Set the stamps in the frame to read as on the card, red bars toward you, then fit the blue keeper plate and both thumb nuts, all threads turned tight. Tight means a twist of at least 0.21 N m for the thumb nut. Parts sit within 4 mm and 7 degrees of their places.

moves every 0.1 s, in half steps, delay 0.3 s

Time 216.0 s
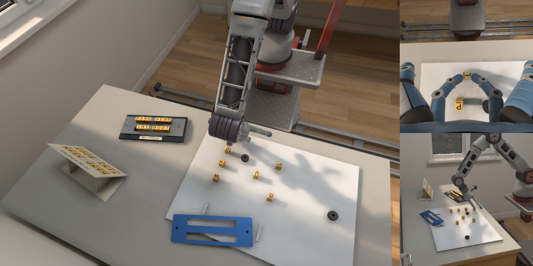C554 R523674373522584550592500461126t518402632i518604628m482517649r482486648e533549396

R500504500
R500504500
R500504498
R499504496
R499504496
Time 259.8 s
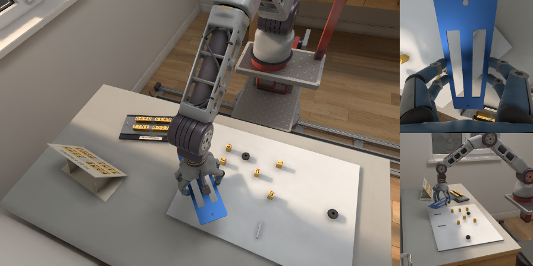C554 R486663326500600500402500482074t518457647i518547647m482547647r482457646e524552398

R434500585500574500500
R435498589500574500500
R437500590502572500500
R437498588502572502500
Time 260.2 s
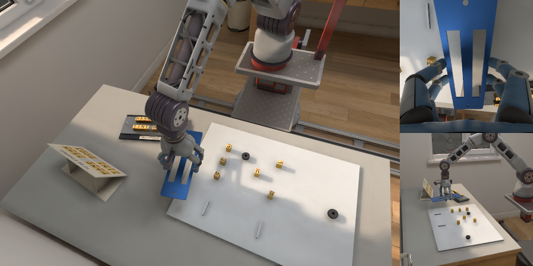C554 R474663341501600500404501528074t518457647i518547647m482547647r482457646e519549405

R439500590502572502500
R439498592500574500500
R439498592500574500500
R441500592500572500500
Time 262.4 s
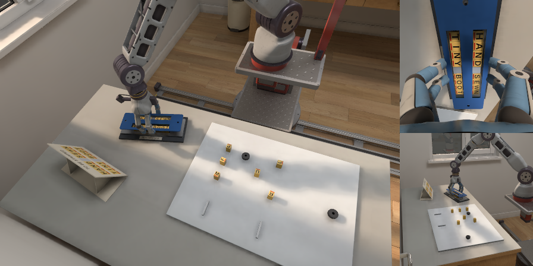C554 R440675390500600499512501599074t518457647i518547647m482547647r482457646e499549427

R500504500
R500504500
R500506500
R500508500
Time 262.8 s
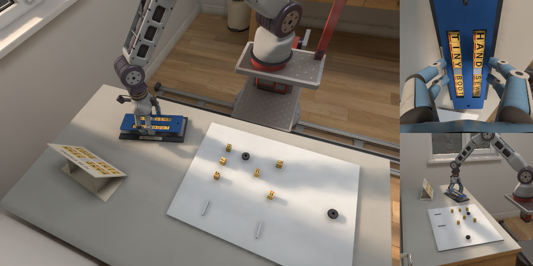C554 R440676390500600498513502599074t518457647i518547647m482547647r482457646e498549427

R500508500
R500508500
R500510500
R500510500
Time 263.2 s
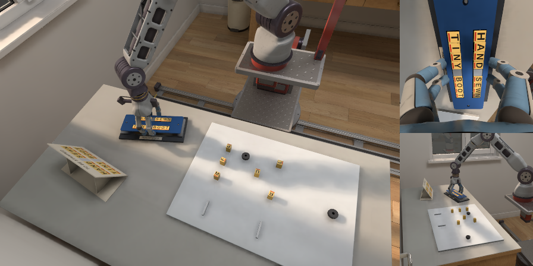C554 R440678390500600498513502599074t518457647i518547647m482547647r482457646e498550427

R500510500
R500506500
R500500500
hold
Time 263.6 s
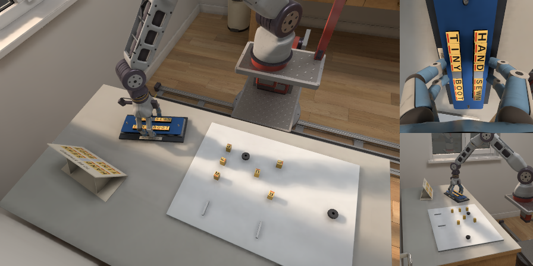C554 R440680390500600498513502599074t518457647i518547647m482547647r482457646e497551426

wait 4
R500500498500500500500t500508499i500485499m500483499r500519498
Rt500503500i500495500m500494500r500506500
Rt500499500i500501500m500501500r500499500
hold
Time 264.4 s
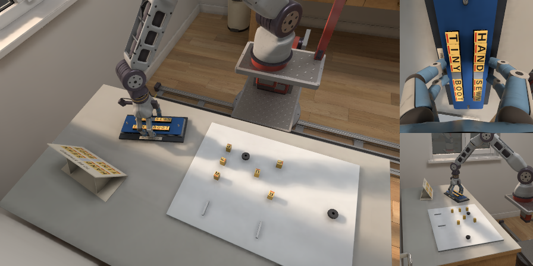C554 R440680390500600498513502599074t518457647i518547647m482547647r482457646e497551426

Rt500499500r500499500
Rt500499500i500501500m500501500
Rt500497500i500502500m500502500r500497500
Rt500493500i500507500m500507500r500492500
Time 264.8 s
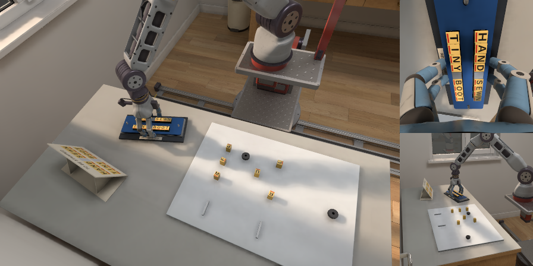C554 R440680390500600498513501599078t518455647i518549646m482549647r482456647e497551426

Rt500492500i500508500m500508500r500491500
Ri500505500m500505500r500493500
Ri500501500m500501500
Ri500498500m500498500
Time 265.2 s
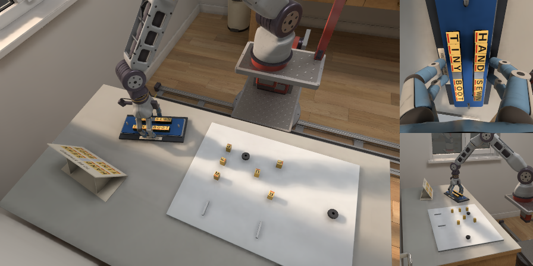C554 R440680390500600498513502599083t518452647i518551647m482552647r482453647e497551426

hold
R500492500m500498500
R500484500
R500474500
R500470500
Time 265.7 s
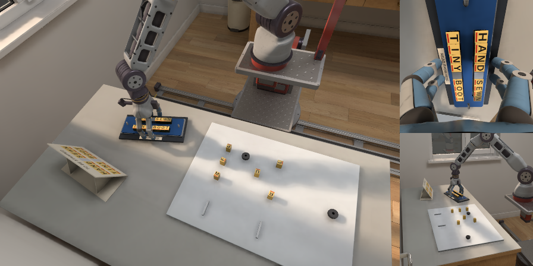C554 R440680390500600498513502599093t518446647i518555647m482555647r482446647e497551426

R500466500
R500468500
R500476500
R500484500
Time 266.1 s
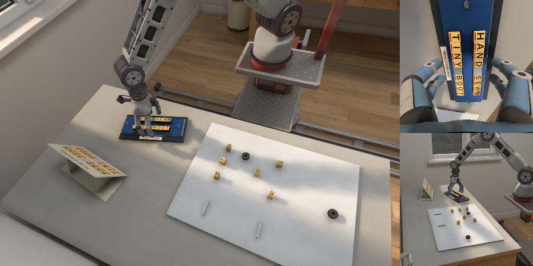C554 R440674390500600498513502599092t518446647i518555647m482555647r482446647e500548428

R500492500
R500496500
hold
hold
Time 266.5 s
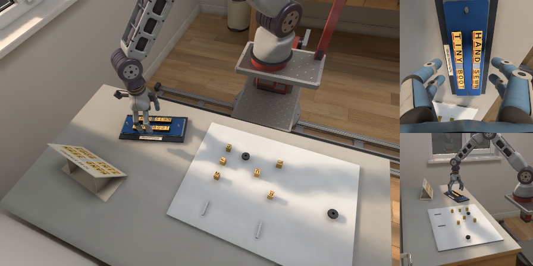C554 R440670390500600498513502599092t518446647i518555647m482555647r482446647e501546429

Rt500497501i500503501m500483500r500517500
Rt500490499i500511498
Rt500482496i500517496m500483500r500517500
Rt500479494i500517495m500486500r500514500
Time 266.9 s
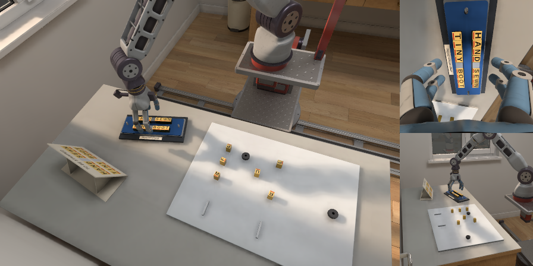C554 R440669390500600498513502599093t518446647i518555647m482554647r482447647e501546429

Rt500483495i500517494m500487500r500513500
Rt500488496i500514495m500489500r500511500
Rt500491497i500511496
Rt500492497i500508497
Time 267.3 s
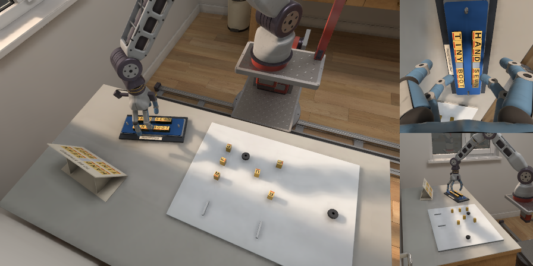C554 R440669390500600498513502599126t518426643i518572643m482534647r482467647e501546429

Rt500493498i500506498
Rt500493497i500506498
Rt500493497i500506498
Rt500492495i500506497
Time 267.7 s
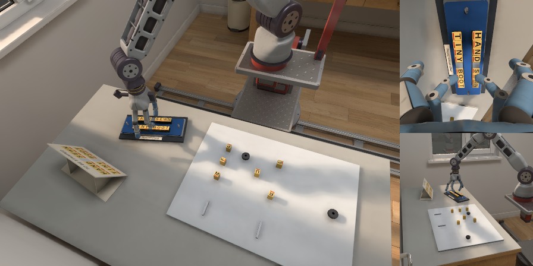C554 R440669390500600498513502599126t518414639i518585638m482525647r482476647e501546429

R500498500t500493495i500506497
R500486500t500492495i500506497
R504472497500494500500i500505497
R516464487500470500500t500496497i500506496
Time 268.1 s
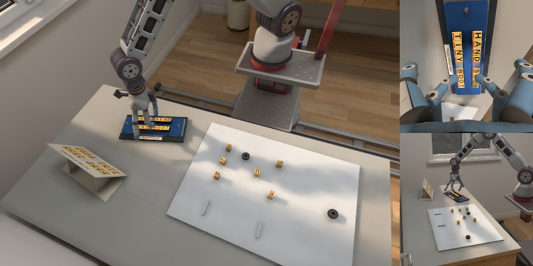C554 R440669390500600498513502599126t518405635i518592636m482525647r482476647e501546429

R533466475500442500500i500506496
R544478467500422500500i500505496
R549492464500414500500
R555500463500410500500t500501500
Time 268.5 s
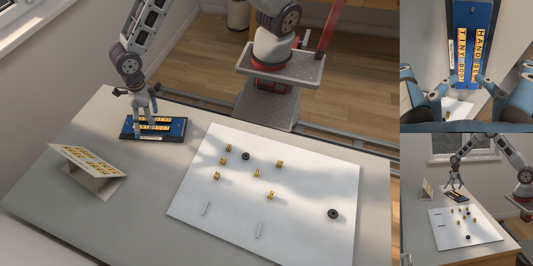C554 R443663388500600498492502600126t518398629i518601630m482525647r482476647e505543429

R559500465500410498500
R560500467500410498500
R560500467500410498500t500501501
R562500468500410500500
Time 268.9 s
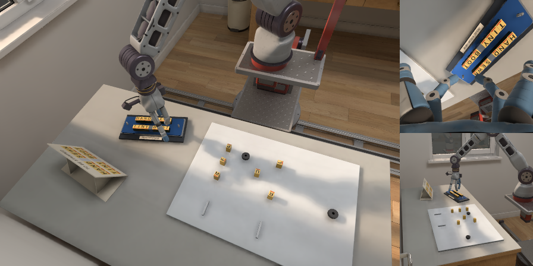C554 R453662381500600499440501580126t518398629i518603628m482525647r482476647e510540427

R562500470500410500500
R563500474500408498500t500500499
R563500476500408498500
R564500480500410498500t500501500
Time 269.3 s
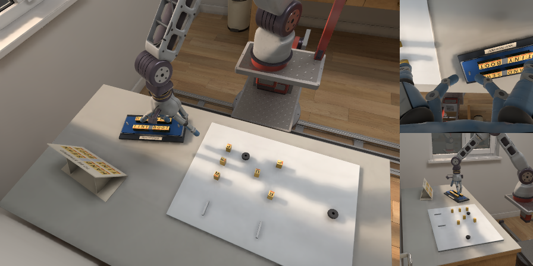C554 R468662374501600500402500519126t518399630i518603628m482525647r482476647e518537423

R564498480500410498500t500502502
R562500483500410498500
R562500484498410498500t500501501
R559500487498410498500t500499499
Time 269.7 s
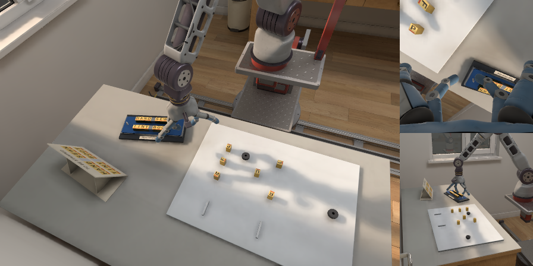C554 R479662370501600501408501462126t518400630i518603628m482525647r482476647e523535421

R557500487500410498500
R555500488500410500500
R553498490500410500500
R551498490500408498500
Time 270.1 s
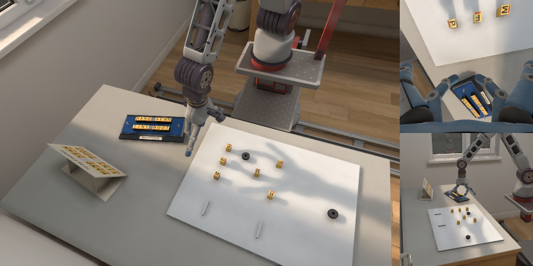C554 R494662367500600501458501409126t518400631i518603628m482525647r482476647e532533420

R549502489500408498500
R547500489500410498500
R545500491500410498500
R541500488500410498500
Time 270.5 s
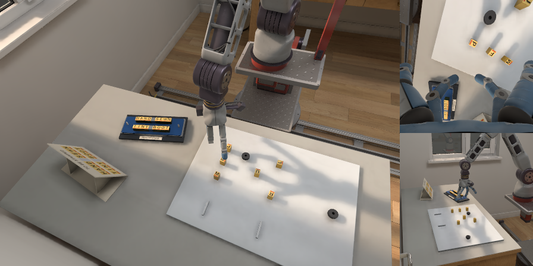C554 R503662365500600501514501401126t518400630i518603628m482525647r482476647e536531420

R540500486500410498500
R538500484500410500500
R538500484500408500500
R537500480500408498500
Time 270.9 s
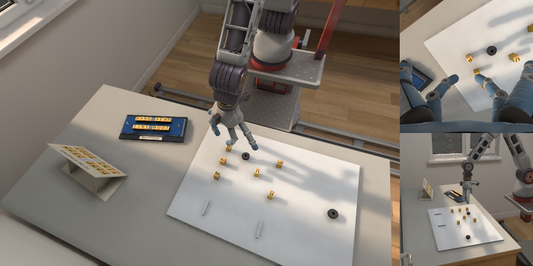C554 R514662362500600500577500437126t518400630i518603628m482525647r482476647e541530419

R535502478500410498500
R535514477500412498500
R531528477500420500500
R522548485500448500500
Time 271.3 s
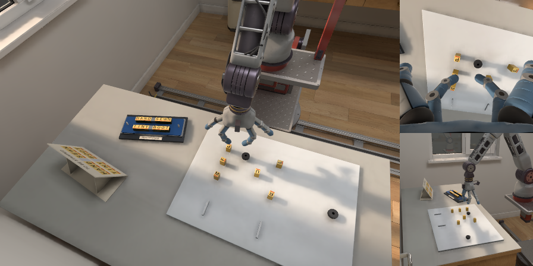C554 R521662359500600500599500490126t518400630i518603628m482525647r482476647e544530418

R509558495500476500500
R502552500
R500532500
R500516500
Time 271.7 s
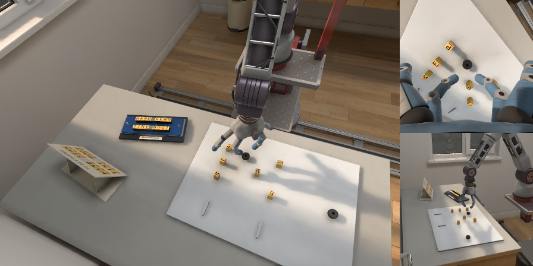C554 R526669355500600500593500536126t518400630i518603628m482525647r482476647e546533412

hold
hold
hold
hold
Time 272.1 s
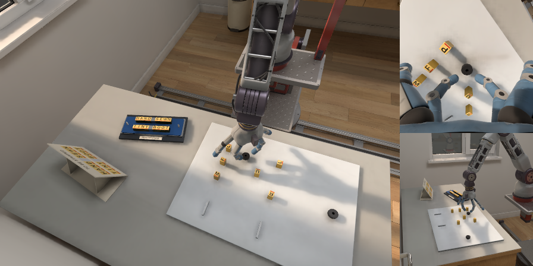C554 R526675355500600500593500537126t518400630i518603628m482525647r482476647e544537407

R498502502500490500500
R495504505500478500500
R495508507500472500500
R495510507500474500500
R497516505500480500500
R496522503500484500500
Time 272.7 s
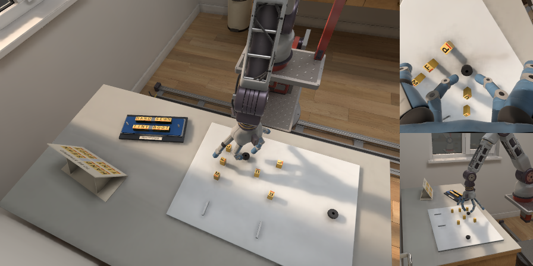C554 R526676355499600500590500544126t518400630i518603628m482525647r482476647e544537407

R498522502
R500514500
R500506500
hold
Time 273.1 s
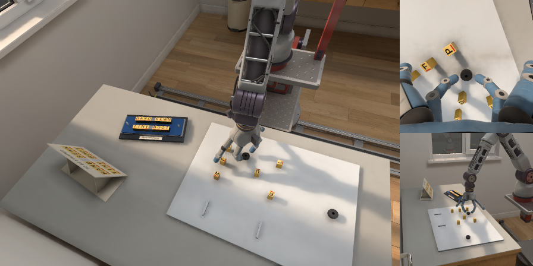C554 R525679356499600500582500557126t518400630i518603628m482525647r482476647e543538406

hold
hold
Rm500491501r500509501
hold
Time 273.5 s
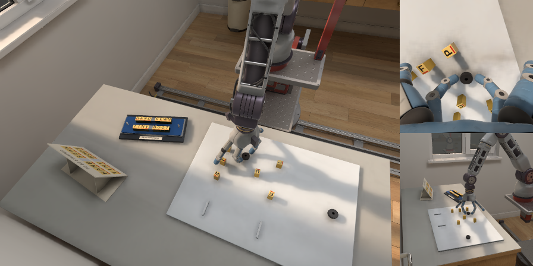C554 R525681356499600500581501558126t518400630i518603628m482525647r482476647e542539405

Rm500490500r500510500
Rm500488498r500511498
R500502500m500487497r500513497
hold
hold
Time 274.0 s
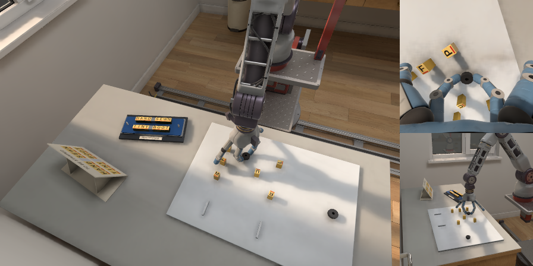C554 R525681356499600500581501558126t518400630i518603628m482520648r482481648e542539405

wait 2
R500488500
R500470500
R498444500
R492426503
R468434519500504500500
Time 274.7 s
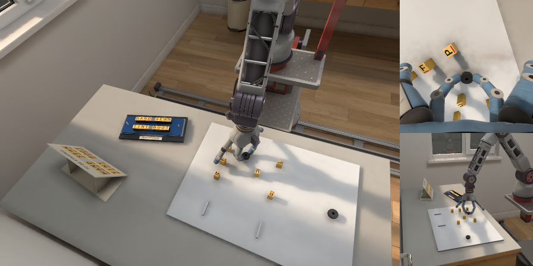C554 R525678357499600500581501558126t518400630i518603628m482519649r482482649e543538406

R439456536502508500500
R420480546502510498500
R415492551500510500500
R413500554500510500500
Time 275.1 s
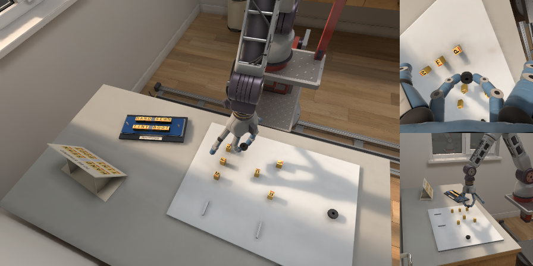C554 R520666359499600500582501557126t518400630i518603628m482519649r482482649e544532414

R413500554500510500500
R411500552500510500500
R411498552500510502500
R413500552502510502500
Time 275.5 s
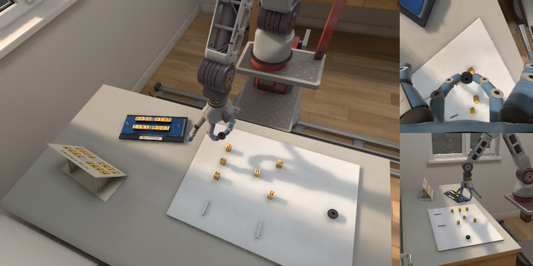C554 R502665370500600500586500551126t518400630i518603628m482519649r482482649e536531421

R413500554502510502500
R415502551500510500500
R416500549500510500500
R429504541500508502500
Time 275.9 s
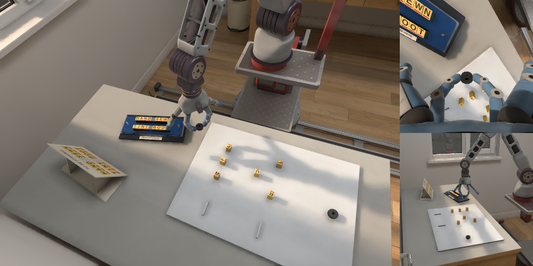C554 R481664382500600500590500543126t518400630i518603628m482519649r482482649e525532427

R445510535500506502500
R468518519
R487520508
R498514502
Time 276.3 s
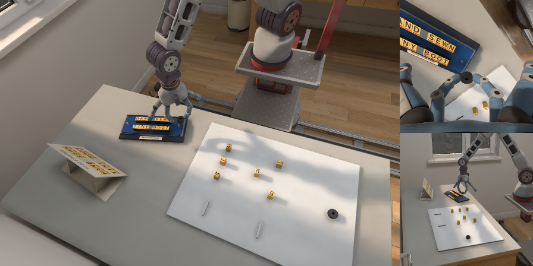C554 R467665390500600500592500538126t518400630i518603628m482519649r482482649e519534430

hold
hold
hold
R500500500500502500500
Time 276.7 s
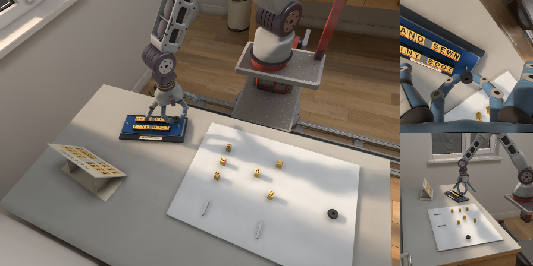C554 R464668392500600500593500538126t518400630i518603628m482519649r482482649e515536430

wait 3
R500504500
R500510500
R502512500
R502512502
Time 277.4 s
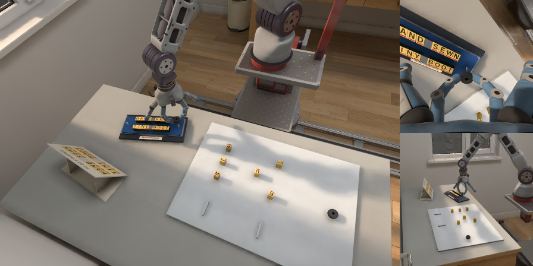C554 R464668392500600500593500537126t518400630i518603628m482519649r482482649e515536430

R500510502
R500512500
R500510500
R500510500
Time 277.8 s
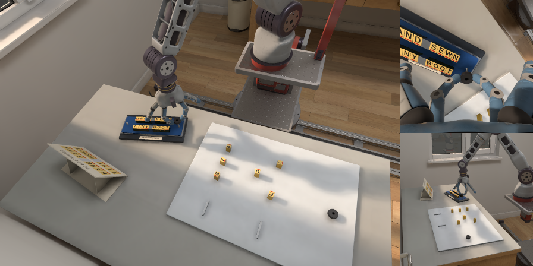C554 R464670392500600500593500537126t518400630i518603628m482519649r482482649e514537429

R500506500
R500506500
R500508500
R500510500
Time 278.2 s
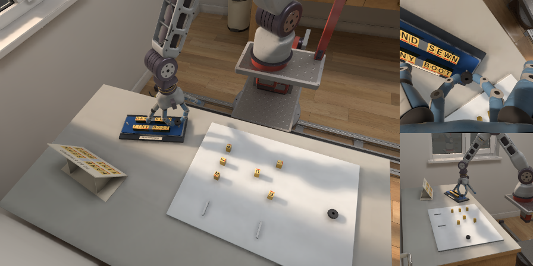C554 R464673392500600500593500537126t518400630i518603628m482519649r482482649e513538428

R500510500
R500508500
R500508500
R500506500
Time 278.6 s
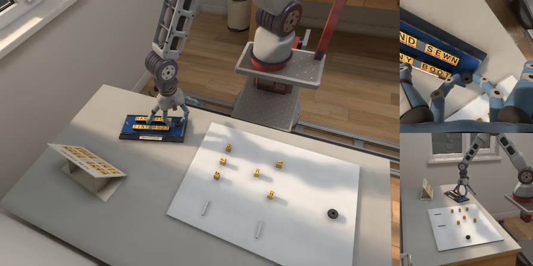C554 R464674392500600500593500537126t518400630i518603628m482519649r482482649e512539428

R500504500
R500506500
R500500500
hold
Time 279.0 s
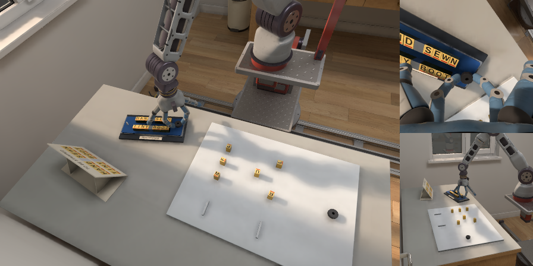C554 R464676392500600500593500537126t518400630i518603628m482519649r482482649e511539427

hold
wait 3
R504500499500528500500
R510500500500560500500
R516500500500590500500
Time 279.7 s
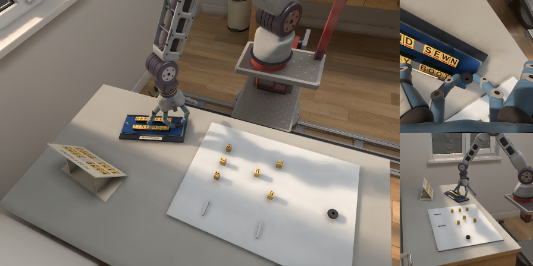C554 R464676392500600500593500537126t518400630i518603628m482519649r482482649e511539427

R518502497502610500500
R519500493502620502500
R517500489500622502500
R514500486500622502500
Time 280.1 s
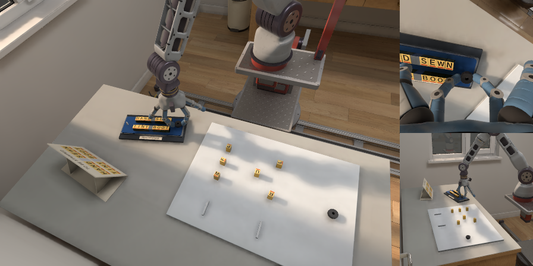C554 R466676392500600500600500500126t518400630i518603628m482519649r482482649e512539428

R511502482500622500500
R507502481500622500500
R503500479500622500500
R499500478500622502500
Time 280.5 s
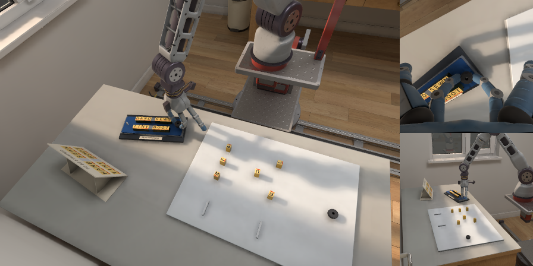C554 R470676391500600501565500424126t518400630i518603628m482519649r482481649e514538426

R495502481500622502500
R491502481500622500500
R487500484500622500500
R484500488500622502500
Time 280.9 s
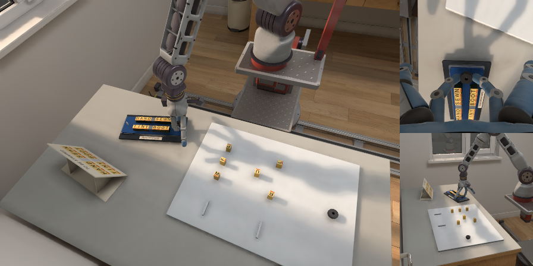C554 R471676387500600500482500402126t518400630i518603628m482518649r482481649e515539424

R482502491500622502500
R479502495498620502500
R480500499498620502500
R481500505500622502500
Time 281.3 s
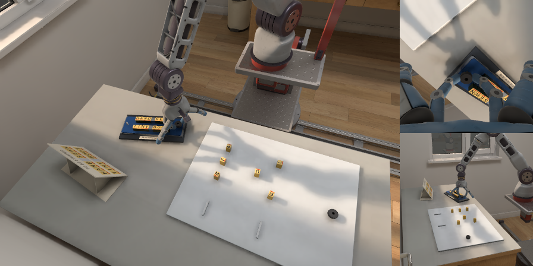C554 R468676383500600500408500461126t518400630i518603628m482518649r482481649e513541422

R483502507500622500500
R485502510500620502500
R486500514500620502500
R491500518500622502500
